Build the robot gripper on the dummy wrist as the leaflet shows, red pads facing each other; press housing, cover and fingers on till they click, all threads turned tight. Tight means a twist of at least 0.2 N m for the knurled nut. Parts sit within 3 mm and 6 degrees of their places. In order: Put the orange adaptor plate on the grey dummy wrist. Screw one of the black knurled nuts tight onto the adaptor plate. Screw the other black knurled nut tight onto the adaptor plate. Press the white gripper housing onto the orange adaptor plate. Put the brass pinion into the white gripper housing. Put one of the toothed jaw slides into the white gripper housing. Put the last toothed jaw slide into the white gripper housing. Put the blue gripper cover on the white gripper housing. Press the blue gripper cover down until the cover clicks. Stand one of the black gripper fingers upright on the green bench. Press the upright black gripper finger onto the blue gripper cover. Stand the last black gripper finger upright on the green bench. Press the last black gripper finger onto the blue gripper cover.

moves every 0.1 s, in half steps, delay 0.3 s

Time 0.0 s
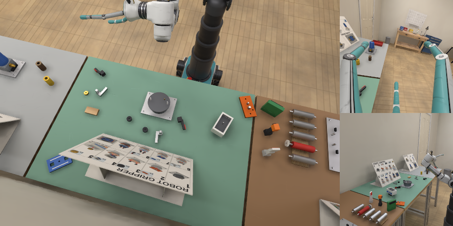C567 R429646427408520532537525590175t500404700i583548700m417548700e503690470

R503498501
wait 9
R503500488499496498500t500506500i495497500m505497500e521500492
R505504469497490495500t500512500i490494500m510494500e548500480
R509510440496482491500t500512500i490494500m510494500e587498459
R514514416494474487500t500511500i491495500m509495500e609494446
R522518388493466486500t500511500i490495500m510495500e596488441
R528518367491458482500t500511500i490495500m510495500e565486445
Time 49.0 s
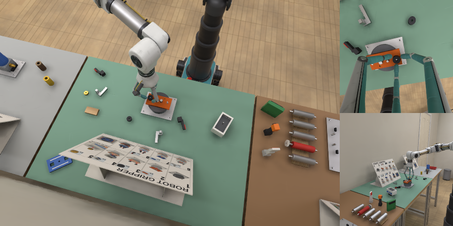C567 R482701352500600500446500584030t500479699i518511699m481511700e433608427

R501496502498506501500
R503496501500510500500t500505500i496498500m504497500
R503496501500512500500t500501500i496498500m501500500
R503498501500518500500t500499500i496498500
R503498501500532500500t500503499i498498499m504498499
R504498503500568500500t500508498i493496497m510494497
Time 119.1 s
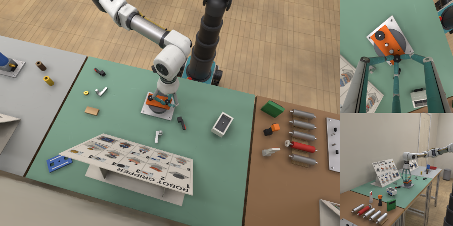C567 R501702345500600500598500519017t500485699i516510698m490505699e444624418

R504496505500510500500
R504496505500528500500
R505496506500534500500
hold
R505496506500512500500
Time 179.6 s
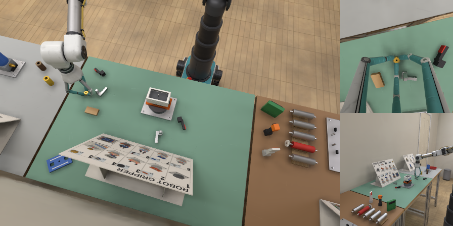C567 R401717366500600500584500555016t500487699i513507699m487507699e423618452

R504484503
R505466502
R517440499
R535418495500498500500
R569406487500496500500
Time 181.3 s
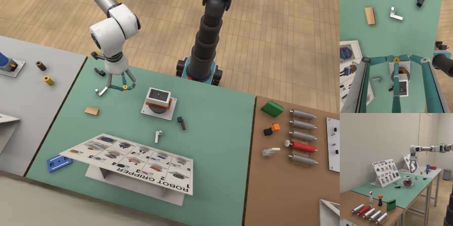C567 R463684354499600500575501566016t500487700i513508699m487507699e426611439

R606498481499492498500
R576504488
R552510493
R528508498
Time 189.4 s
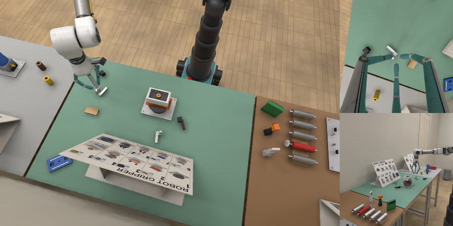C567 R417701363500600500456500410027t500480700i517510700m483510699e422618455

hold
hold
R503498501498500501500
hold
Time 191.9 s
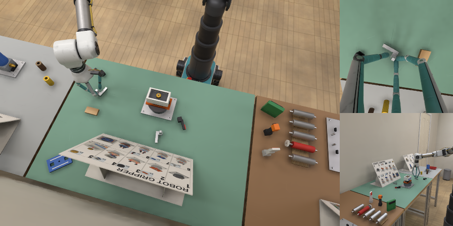C567 R414714364500600500445500417016t500469700i505502698m495502699e423622454

Rt500511501
Rt500515499
Rt500516498
Rt500517496
Rt500518495
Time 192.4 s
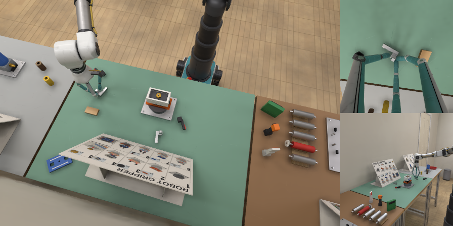C567 R414714364500600500445500417009t500478700i505502698m495502699e423622454

Rt500519494i496497498m503496498
Rt500520493i494492497m505491497
Rt500521493i492487496m508485495
Rt500520492i491481494m510480493
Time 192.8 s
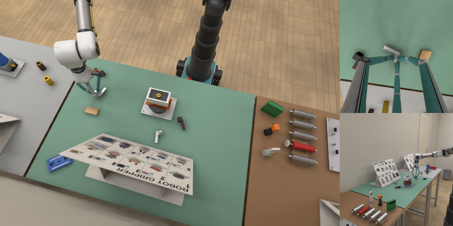C567 R414714364500600500445500417008t500487699i505507699m495507699e423622454

Ri490477492m511476491
Ri489476491
hold
hold
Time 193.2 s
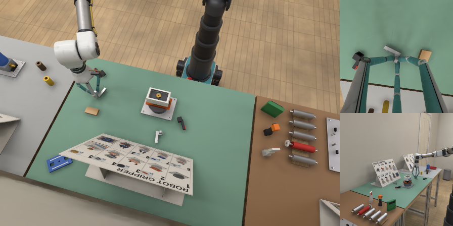C567 R414714364500600500445500417006t500486699i505505699m495505699e423622454

R503488501
R503478501
R503462501
R503452501
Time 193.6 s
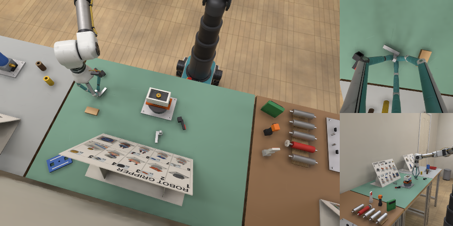C567 R414714364500600500445500417006t500483699i505502699m495502699e423622454

R503452501
R504462503
R504476503
hold
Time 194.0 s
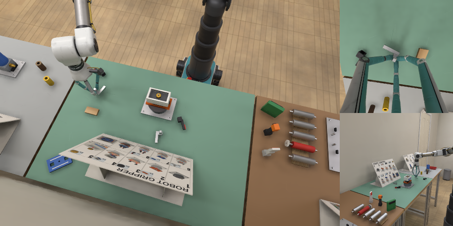C567 R414708364500600500445500417006t500483699i505502699m495502698e423620455

hold
R503496501
hold
hold
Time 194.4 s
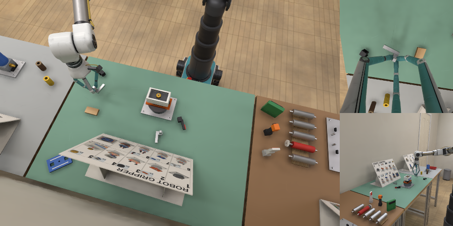C567 R414705364500600500445500417006t500483699i505502699m495502698e422619455

R504484500
R507468501500502500500
R519444498500510500500
R536424496500518500500
R562412491499532498500
R587408488499544498500
R615414481499560498500e502484477
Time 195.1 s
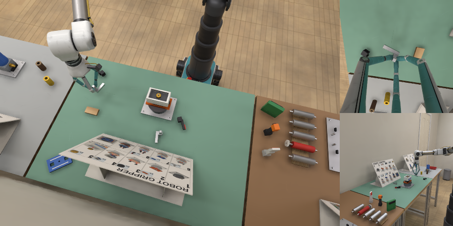C567 R415700364500600500442500418006t500483699i505502699m495502698e422617455

R636422478501570497500e508490465
R649434474501580497500e514498454
R655444473501584497500e520508444
R660458473501586497500e526512437
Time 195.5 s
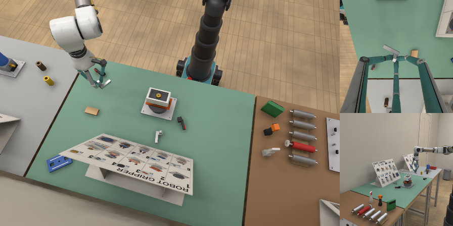C567 R429686361500600499423500436006t500483699i505502699m495502698e422614453

R660468473500586496500e530516433
R652482475500582496500e533518434
R637494477500574496500
R613508482501562497500
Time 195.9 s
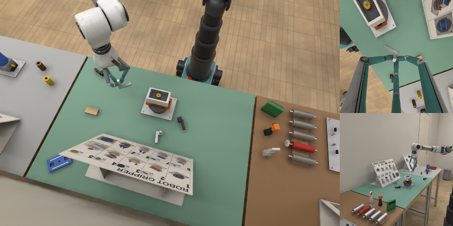C567 R455678356501600499403501478006t500483699i505502699m495502698e426616442

R591516486499548498500
R560522492499532498500
R536524496499520498500
R518516500
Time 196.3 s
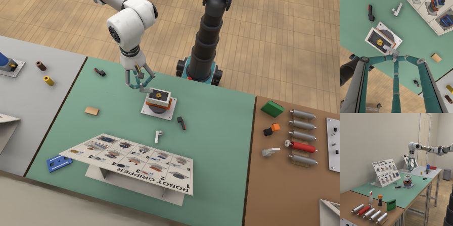C567 R476677353502600499402503518006t500483699i505502699m495502698e432619432

hold
hold
R503498501
hold
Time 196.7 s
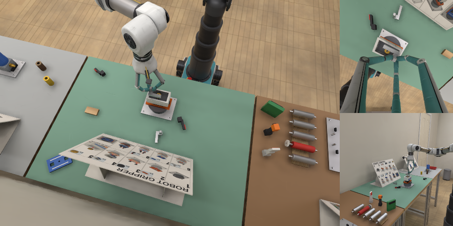C567 R482681352503600498405503530006t500483699i505502699m495502698e434622431

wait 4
R503498501
R504502503
R502506504
R502510504
R502512504
R504512503
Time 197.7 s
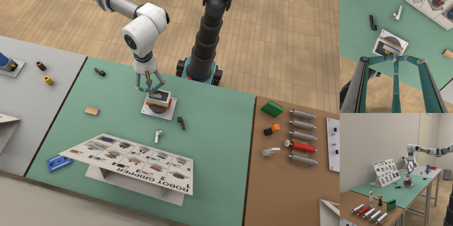C567 R482682352503600498405503530006t500483699i505502699m495502698e434622431

R503512501
R503510501498500501500
R503510501
R503510501
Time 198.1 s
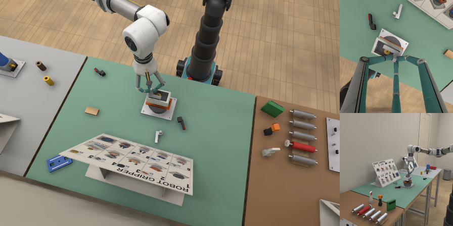C567 R482684352503600498405503530006t500483699i505502699m495502698e434623431

R503512501
R503512501
R504512503
R504510503
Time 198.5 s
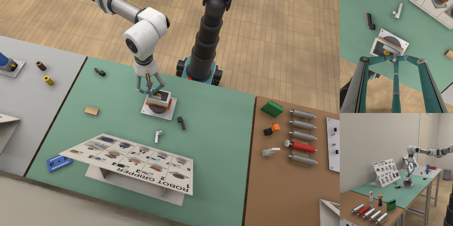C567 R482686352503600497405503530006t500483699i505502699m495502698e434624432

hold
R503496501
hold
hold
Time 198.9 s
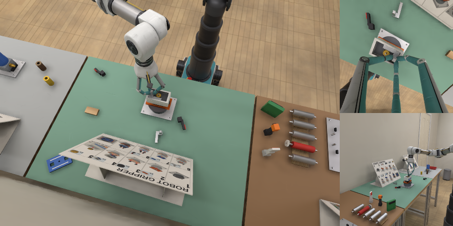C567 R482688352503600497405503530005t500483699i504502698m495502698e434625432

hold
hold
hold
Rt500514496i493490496m506491496
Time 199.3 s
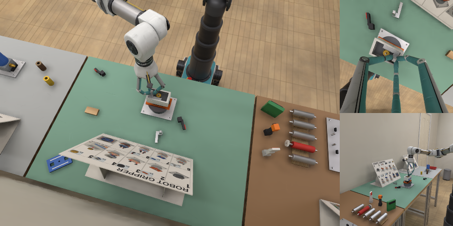C567 R482687352503600497405503530007t500482700i505502699m495503698e434625432

Rt500501500i499499500m501499500
R501498502t500499500i501500500m499500500
Rt500499500i502501500m499500500
Rt500499499m498500499
Rt500498500i503501500m498501500
Rt500492499i511506500m488507500
Rt500491500i513508500m487508501
Rt500495500
Rt500501501i505503501
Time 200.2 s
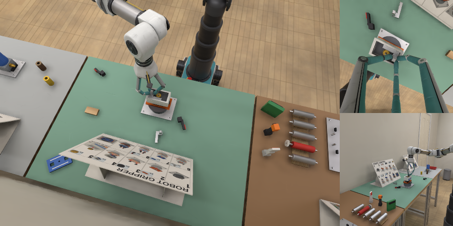C567 R482688352503600497405503530017t500477699i510505699m490505699e434625432

Rt500504500
Rt500504500
Rm499501501
hold
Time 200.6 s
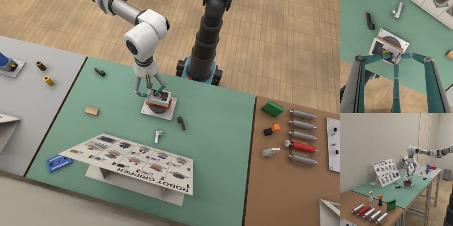C567 R482688352503600497405503530035t500474700i520511700m480511699e434625432

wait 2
R504484503t500504500i497498500m503499500
R504468503500498500500t500509498i488494497m511494497
R504448498500488500500t500521493i474485489m526485489
R505438496501476502500t500531487i462478480m538478480
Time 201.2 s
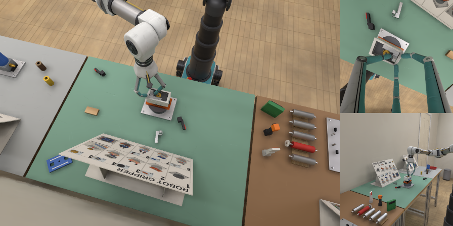C567 R482687352503600498405503530033t500477700i520511700m481511700e434625432

R507444488499450503500t500494503i510505504m491505504
R509460482499426503500t500487505i513509506m487509506
R511474477499404503500
R512484474499392503500t500496501
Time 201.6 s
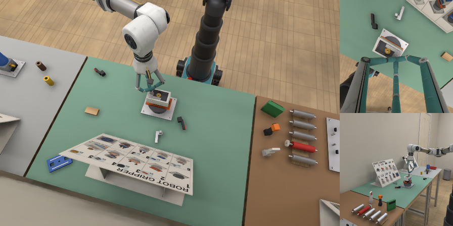C567 R482679351503600498402503518000t500492695i505501694m496501694e434621430

R514490473497384504500i501501500e510480475
R511496473497380504500e509480478
R511498473497378504500
R513502472499380503500
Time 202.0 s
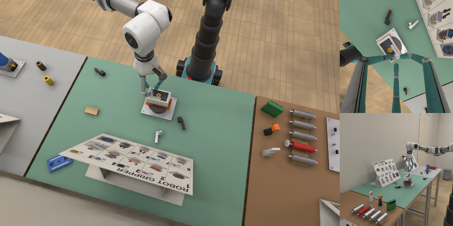C567 R484676347502600498408501461026t500480700i517510700m484509699e436618426

R513504472499380503500
R511506473499380503500
R511506473496378502500
R511508473496378502500e514488478
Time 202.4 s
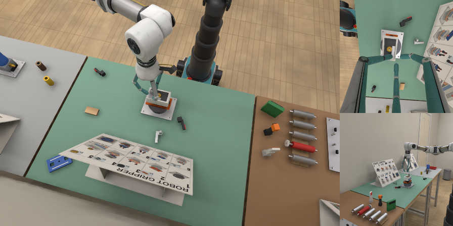C567 R486676342502600499453500412026t500480700i517510700m484509699e438616421

R513510472499378503500
R514512473499380503500
R513512472499380503500
R514514473498380501500
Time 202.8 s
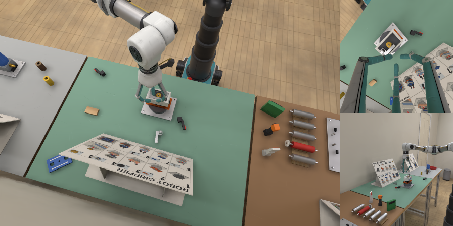C567 R487678337502600499520498402026t500480700i517510700m484509699e441614418

R511516473498380501500
R511518473499380503500e518492478
R511520473499378503500e520492477
R513520472499378503500e522492476
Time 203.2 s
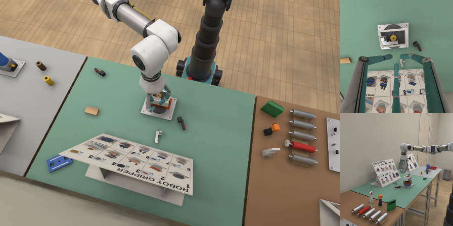C567 R489681333502600499577498437026t500480700i517510700m484509699e444614414

R514524473498378501500e521498479
R513526472498380501500
R511530473498380501500
R511532473499380503500
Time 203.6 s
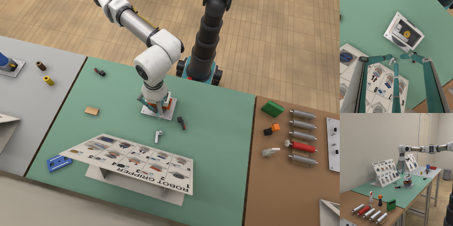C567 R490684328501600500600499501026t500480700i517510700m484509699e448613410

R511538473499380503500
R514542473498380501500
R510546475500388500500e528508480
R511550477500398500500e530510479
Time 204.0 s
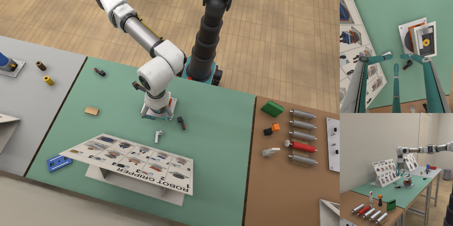C567 R492690323500600500577500563026t500480700i517510700m484509699e452614406

R508554481498414501500
R508558485498430501500
R505554491498454501500
R503544496498474501500
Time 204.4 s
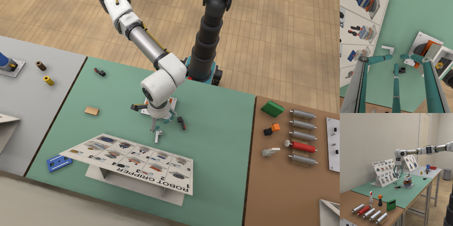C567 R494698319500600501528499596026t500480700i517510700m484509699e457615403

R502524499498488501500
R503510501
R504502503
hold
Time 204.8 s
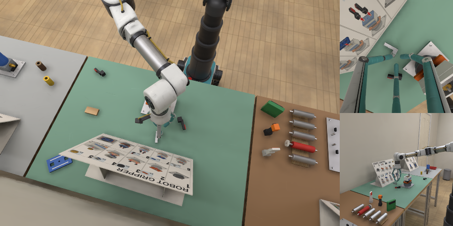C567 R494707317500600500507500600026t500480700i517510700m484509699e460619402

hold
hold
Rt500489500i487493499m512493499
hold
Rt500491500i488493499m512493499
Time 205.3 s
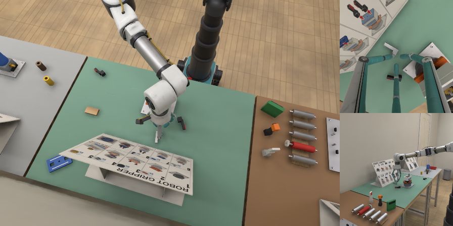C567 R494707317500600500507500600026t500480700i517510700m484509699e460619402

Ri496497499m505497499
Rm503499499
hold
hold
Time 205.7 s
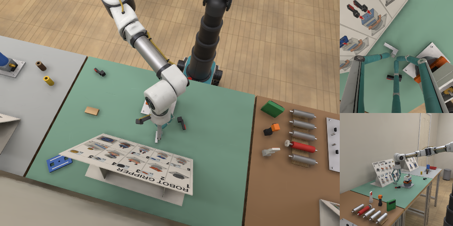C567 R494707317500600500507500600016t500469700i505503699m495502699e460619402

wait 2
R501504502
R500514500
R500526500
R503532501
R503530501500500500500
R503522501
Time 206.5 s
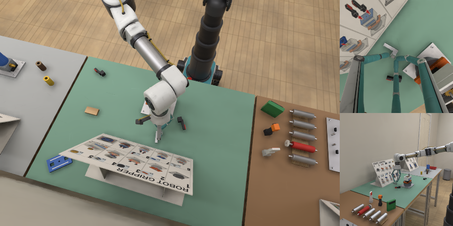C567 R494709317500600500507500600016t500469700i505502699m495502698e460620402

hold
hold
hold
hold
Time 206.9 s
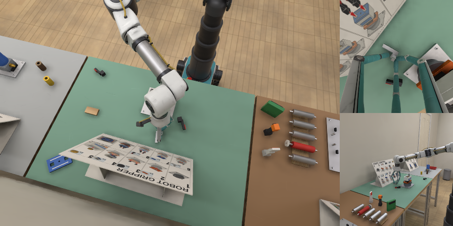C567 R494714317500600500507500600016t500469700i505502699m495502698e462622402

R501498502t500511501
Rt500515499
Rt500516498
Rt500518496
Rt500519495i497499499
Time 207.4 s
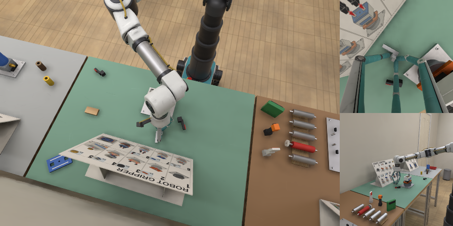C567 R494714317500600500507500600009t500478700i505502699m495502698e461622402

Rt500520493i496496498m504496498
Rt500521492i494491496m505490497
Rt500521491i491485494m507484495
Ri489480492m509479493
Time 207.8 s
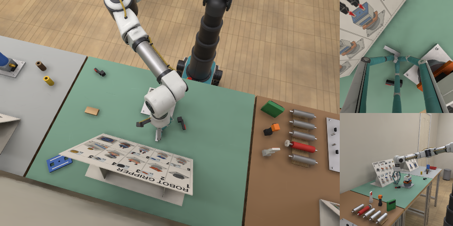C567 R494714317500600500507500600008t500487699i505507699m495508699e461622402

Ri489476491m510477492
Rt500522492m510477492
hold
hold
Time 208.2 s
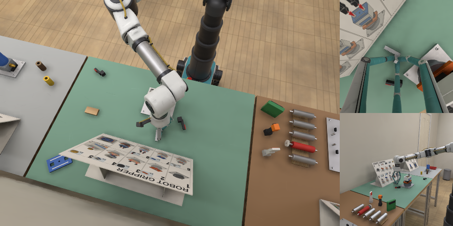C567 R494714317500600500507500600006t500486698i505505699m495505699e461622402

hold
R504488503
R504478503
R503462501
R503452501
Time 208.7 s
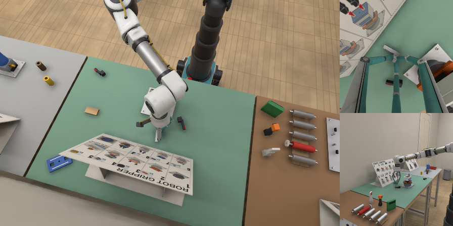C567 R494714317500600500507500600006t500484699i505503699m495503699e461622402

R503454501
R503462501
hold
hold
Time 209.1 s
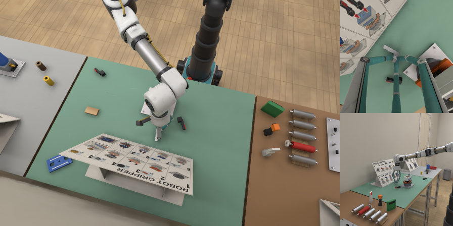C567 R494709317500600500507500600006t500484699i505503699m495503699e460620402

hold
hold
R504484503
R504468505500502500500e495480498
